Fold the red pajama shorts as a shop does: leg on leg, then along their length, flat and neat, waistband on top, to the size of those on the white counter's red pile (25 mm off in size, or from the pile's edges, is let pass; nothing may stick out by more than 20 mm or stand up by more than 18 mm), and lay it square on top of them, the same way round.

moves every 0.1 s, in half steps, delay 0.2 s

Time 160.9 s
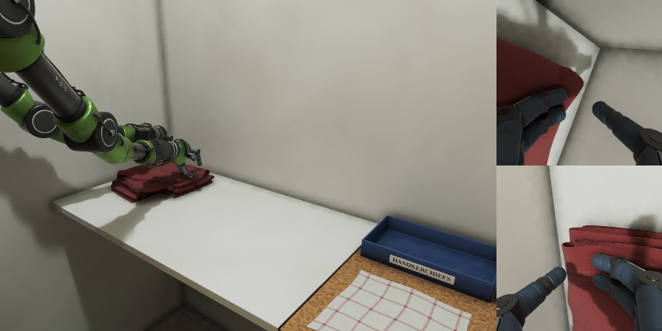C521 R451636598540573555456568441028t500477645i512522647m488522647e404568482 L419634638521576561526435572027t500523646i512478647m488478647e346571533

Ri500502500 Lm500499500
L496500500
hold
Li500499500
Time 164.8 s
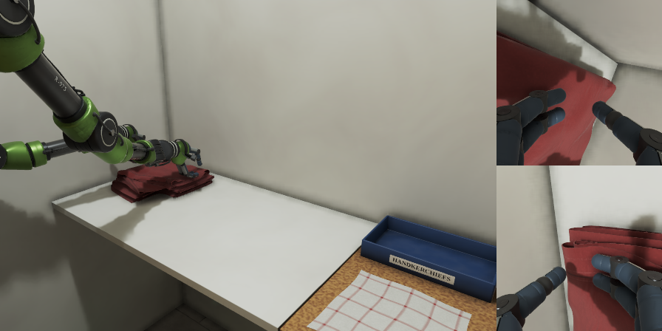C521 R451636598540573555456568441028t500477645i512522646m488522647e404568482 L398625609521576561526435572028t500523646i512477647m488478647e317589503

L480514474
L481516481
L484516486
L486516491
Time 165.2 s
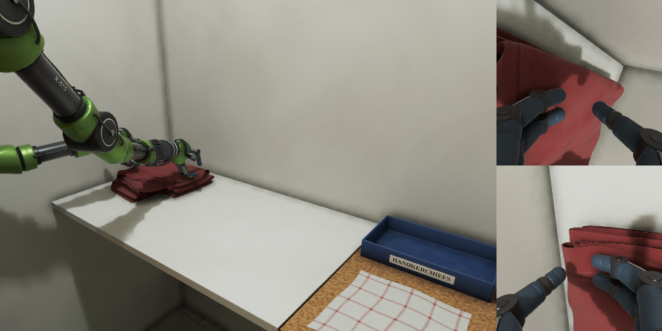C521 R451636598540573555456568441028t500477645i512522646m488522647e404568482 L394627603521576561526435572028t500523646i512477647m488478647e313589498

L488518495
Ri500502501 L488518499
L489516501
Rm500505501 L490516503
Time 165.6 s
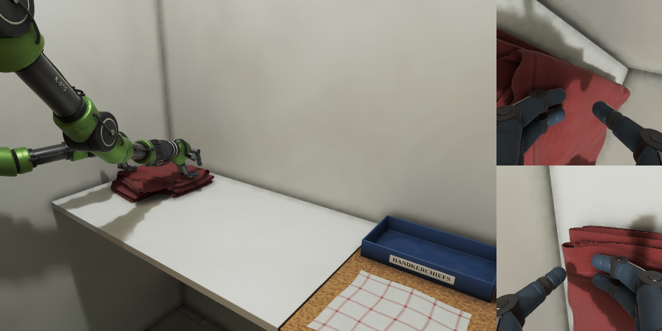C521 R451636598540573555456568441028t500477645i512522646m488522647e404568482 L391630601521576561526435572028t500523646i512477647m488478647e311590497

L492514502
L493514504
L493514504
L494512505i500500499
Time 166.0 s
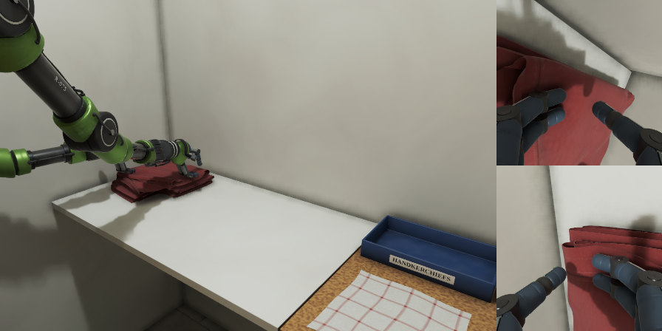C521 R451636598540573555456568441028t500477645i512522647m488522647e404568482 L390632601521576561526435572028t500523646i512477647m488478647e310590496

L495510503
L496508502
hold
Ri500501500 Li500497501m500499500
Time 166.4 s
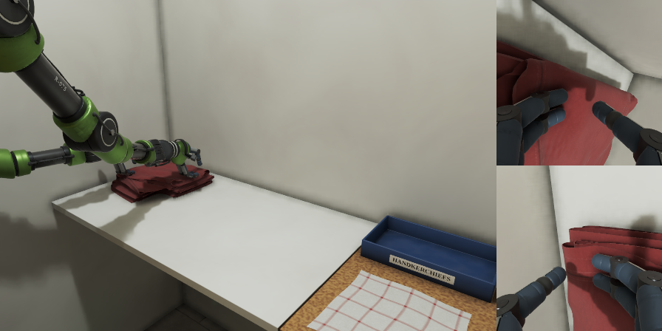C521 R451636598540573555456568441028t500477645i512522647m488522647e404568482 L389634602521576561526435572027t500523646i512479646m488478647e310590497

L500500500500500500500
Li500498501
Li500498501m500499500
Li500498501
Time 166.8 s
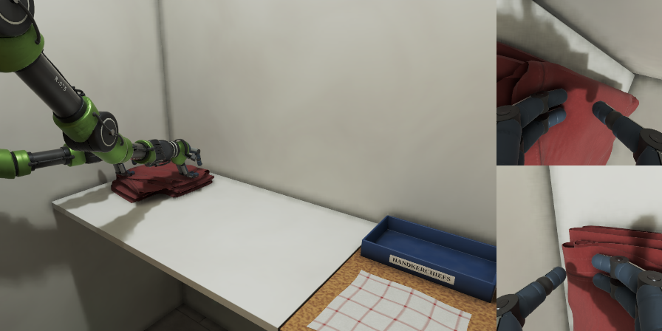C521 R451636598540573555456568441028t500477645i512522647m488522647e404568482 L388635602521576561525436572027t500523646i512479646m488479647e310590497

R500500496 Li500498501
R500496496i500502500
R501490497 Li500498501m500498500
R501486497500502500500
R501482497i500501500
R499480498i500499500m500502501
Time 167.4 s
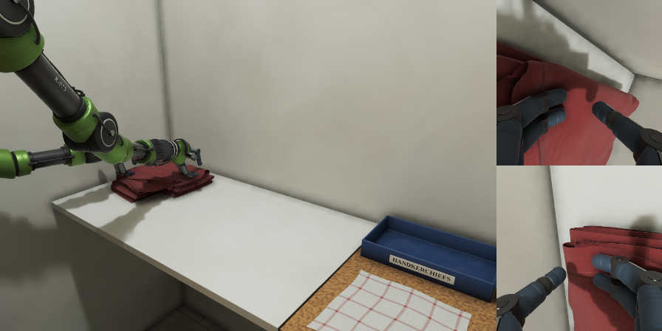C521 R451636598540573555456568441029t500477645i512523647m488523647e404568481 L388635603521577561525436572027t500523646i512478647m488478646e310590497

R496478497
R493476495500502500500m500498500
R487476489m500496499 Li500498500
R481478481 Lm500499501
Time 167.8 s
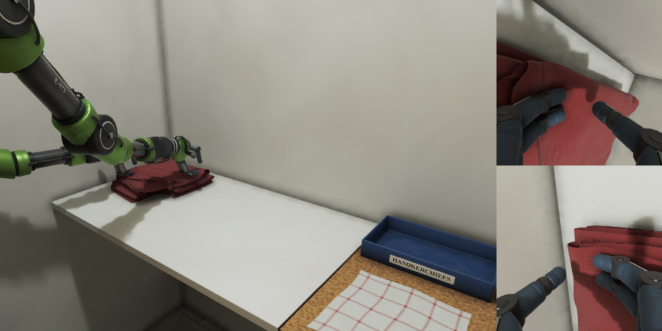C521 R452633598540574554456568441030t500477645i512523647m488526648e404569480 L388635603521577561526436572028t500523646i512478647m488478646e310590497

R476478474
R467482467
R464484465
R458488463
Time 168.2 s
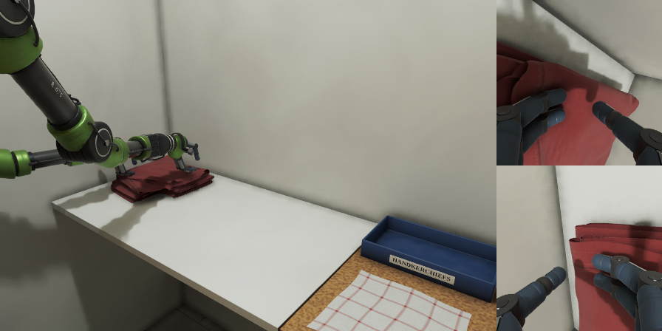C521 R449630597541574554455568442029t500477645i512522647m488523647e402573475 L388635603521577561526436572028t500523646i512478647m488478646e310590497

R460492462
R461496464
R463502467
R467506470
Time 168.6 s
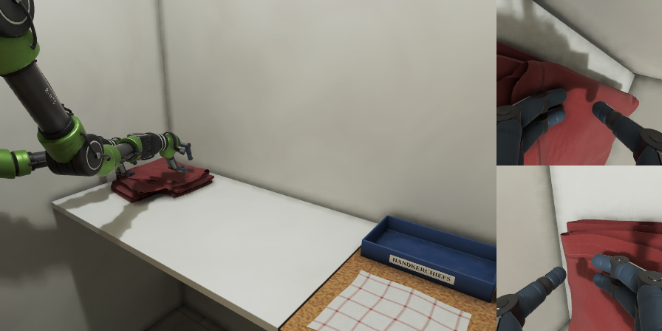C521 R444628591541574554455568442028t500477645i512522647m488522647e399579467 L388635602521577561525436572028t500523646i512478647m488478647e310590497

R473510473
R477514478
R483516484
R489518488
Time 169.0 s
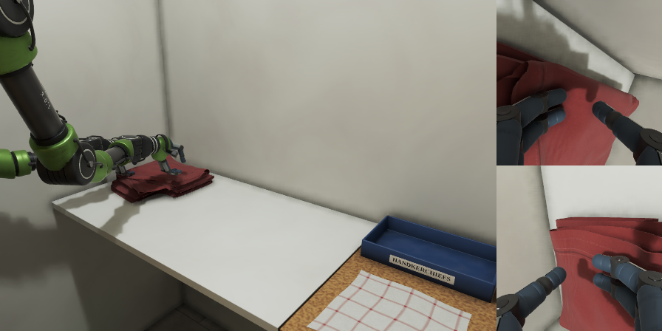C521 R438628586541574554455568442028t500477645i512522647m488522647e396582461 L388635602521577561525436572028t500523646i512478647m488478647e310590497

R494518492
R495520496
R498518496
R499518498
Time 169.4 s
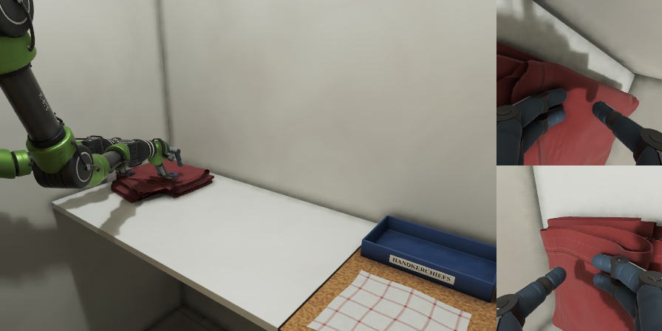C521 R435631583541574554455568442028t500477645i512522647m488522647e395582459 L388635602521577561526436572028t500523646i512478647m488478647e310590497

R499516498
R499514498
R501510497
R501508497
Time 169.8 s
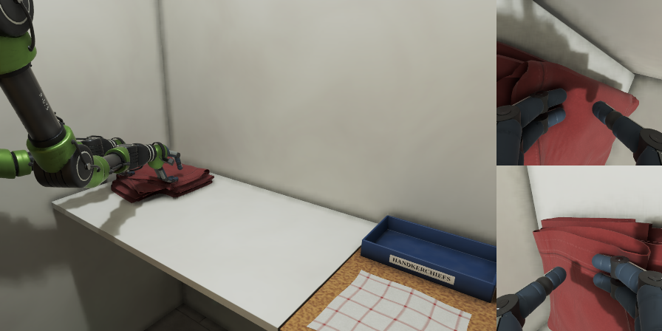C521 R435635583541574554455568442028t500477645i512522647m488522647e395582460 L388635603521577561526436572028t500523646i512478647m488478647e310590497

R502506495
R504502494
R506502490m500501500
R508502489
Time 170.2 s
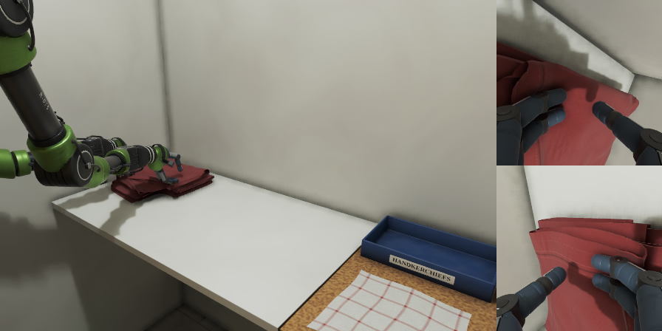C521 R435636583541574554455568442027t500477645i512521646m488521647e395582460 L388635602521577561525436572028t500523646i512478647m488478647e310590497

R509502486m500502500
R507502487
R506500490i500502500
Rm500504501
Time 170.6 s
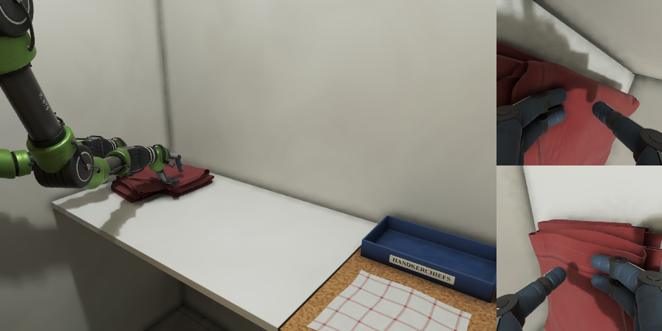C521 R435636582541574554455568442027t500477645i512521646m488520646e396582459 L388635603521577561525436572028t500523646i512478647m488478647e310590497

Ri500503501
hold
Rm500504501 Lm500498500
Rm500505501
L499498498
R500498496 L499496498
R500494496 L499492498
R500488496m500505501 L499488498
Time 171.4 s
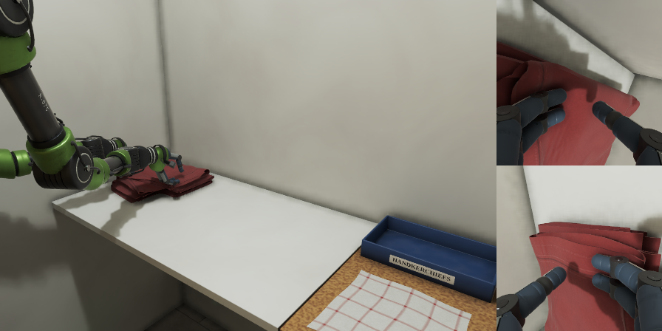C521 R436636581541574554455568442027t500477645i512522647m488521646e396583458 L388635603521577561525436572028t500523646i512478647m488478646e310590497

R499484498i500502500 L498486496
R499482498 L498484496
R497480499i500500499 L498482496m500500501
R498478496i500499500m500501500 L498480496i500501500m500501500
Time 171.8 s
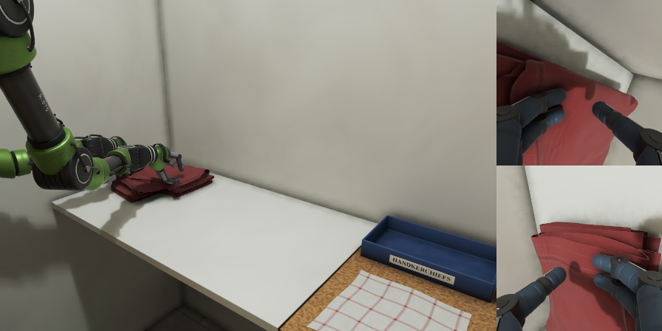C521 R436635581541574554455568442029t500477645i512523647m488524647e396583458 L388634602521577561525436572029t500523646i512477647m488477646e310590496

R500476496m500498500 L498480496
R505474493i500499500m500497499 L498478496
R508474489t500495500i500504500m500502499 L498476496
R513474486t500486500i500513500m500511500 L497476495
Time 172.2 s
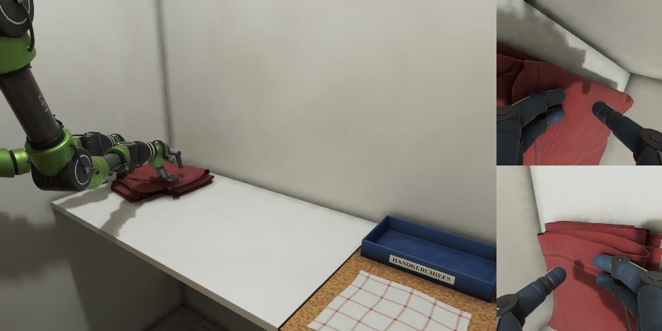C521 R436631581541574554455568442030t500477645i512523647m488525647e395583457 L388631602521577561526436572029t500523646i512477647m488477647e310590496

R518476482500502500500t500479500i500521500m500520500 L496476493t500504500i500496500m500496500
R524476476500504500500t500475500i500526500m500525500 L496476493t500513500i500488500m500488500
R528476472502506499500t500476500i500525500m500525500 L495474491t500520500i500480500m500480500
R535476467502506499500 L495472491t500525500i500475500m500475500
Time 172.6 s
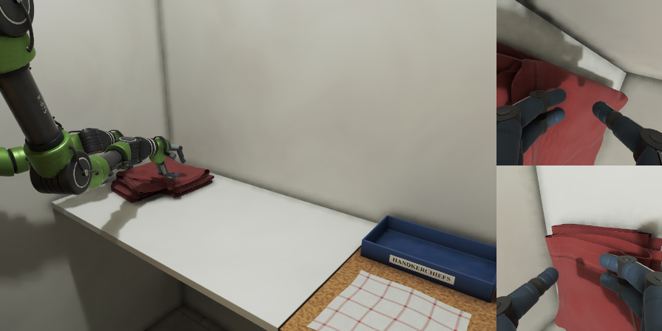C521 R438628579541574554455568442051t500465646i512533647m488533647e396584454 L388628602521576561525436572029t500524646i512477647m488477647e309590495

R541476461502508499500 L495472489498500501500t500525500i500474500m500474500
R546478454499508498500i500503499 L495472489
R551478451499510498500 L495472489498502501500
R558480446501510497500 L495472489498502501500m500497499
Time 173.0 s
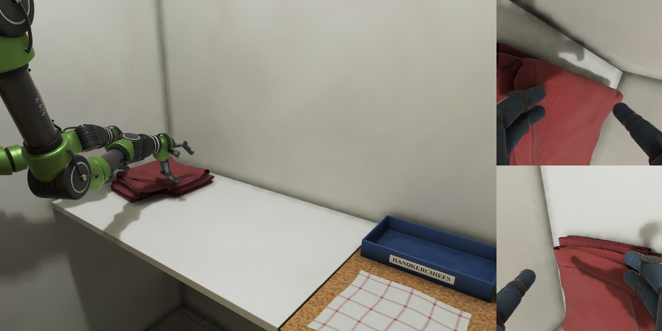C521 R442624575543573553454568443097t500443646i512556647m488556647e396586450 L387624601521577561525436572073t500546646i512456647m488456647e308590494

R561480444502512499500 L492472488498502501500
R566480439502512499500 L492472488
R568482436502512499500 L491472487498502501500
R570482435502512499500 L493472486
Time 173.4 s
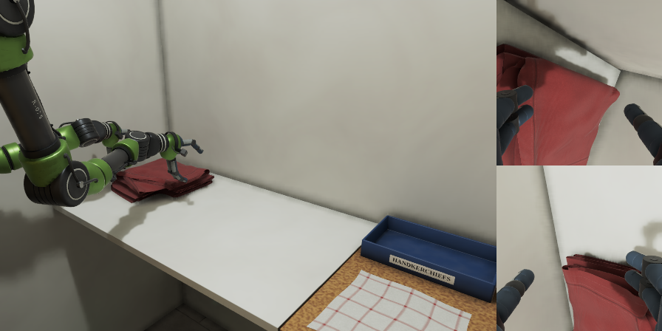C521 R452621566546573550451569446100t500441646i512558646m488558647e397587445 L386619599521578559527437573099t500559646i512442647m488442647e307590493

R572484434501512497500 L493472486496502502500
R574484433501512497500 L493472486
R574486430499512498500 L491474487
R573486431500514500500 L491474487498500501500
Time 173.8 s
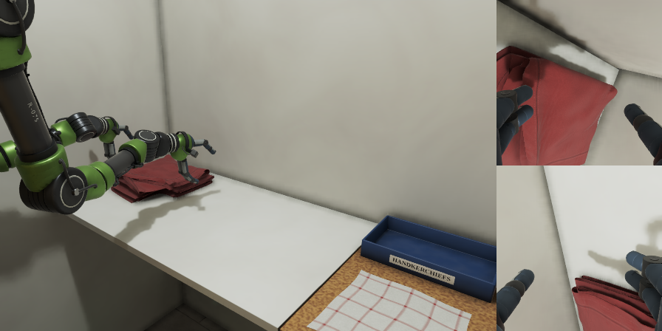C521 R464618556550572548447569450100t500441646i512558646m488558647e398588439 L385615597522578558528438573099t500559646i512442647m488442646e305590492

R572486434502512499500 L493474486
R570488435502512499500 L494476488498500501500
R569486438501510497500 L492478488498502501500
R566488439501510497500 L492478488498502501500
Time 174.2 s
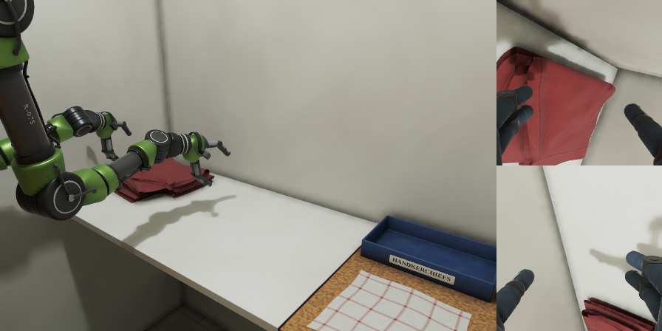C521 R475616546553572545445569454100t500441646i512558646m488558647e398589435 L384611595521579557528439574099t500559646i512442647m488442646e305590491

R561488444499510498500 L492480488
R556490447500508500500 L493480490497500499500
R553490450500508500500 L495482489
R547492456 L494484492
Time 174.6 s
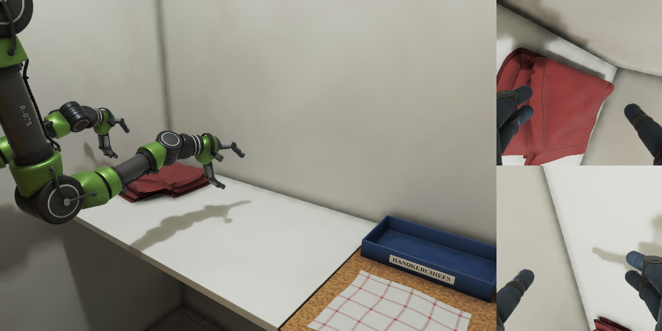C521 R488614535556571542442570458100t500441646i512558646m488558647e398589433 L383607593521580556529440574099t500559646i512442647m488442646e304590490

R541492461502506499500 L494486492498500501500
R527494475
hold
L499498498
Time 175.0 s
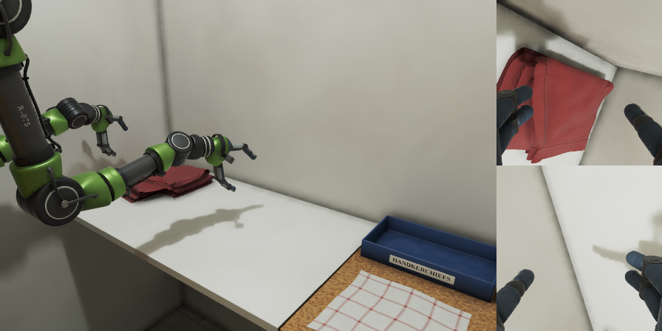C521 R496613528558571540441570460100t500441646i512558646m488558647e399589432 L382605592522581555529441575099t500559646i512442647m488442646e303590490

R499498498
hold
hold
hold
hold
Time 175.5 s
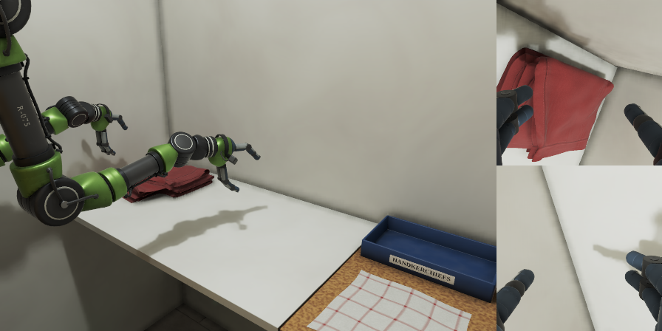C521 R498613526558571539441570461100t500441646i512558646m488558647e399589432 L382604592521581555529441575099t500559646i512442647m488442646e303590490

L497500499
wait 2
L509504495
L520508492
L535512489
L540514486500502500500
L545516483498502501500
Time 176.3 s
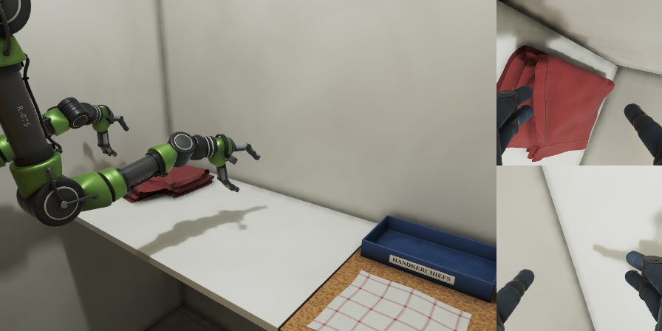C521 R498613526558571539441570461100t500441646i512558646m488558647e399589432 L384605591521581555529441575099t500559646i512442647m488442646e304590490

L549518482
L553520482
L557522480
L558524481498502501500
